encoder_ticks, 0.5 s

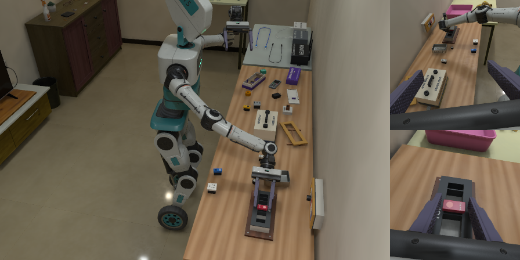R joints 69 47 -89 39 -145 76 104, 521 -727 73, -7 -82 -57, -100 8 0, 53. L joints 68 47 -19 123 -66 84 1, 355 81 450, 14 -85 -51, -98 -20 6, 128. Torso joints 377. Base. Camera 421 -1926 1339, -13 80 -59, 99 15 -2
2838,2583,1038,2492,393,2912,3234,53,2822,2585,1832,3442,1300,3003,2063,128,377,0,0,2048

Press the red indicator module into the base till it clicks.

2865,2610,1041,2544,391,2949,3223,53,2822,2585,1831,3442,1300,3003,2063,128,377,0,0,2048
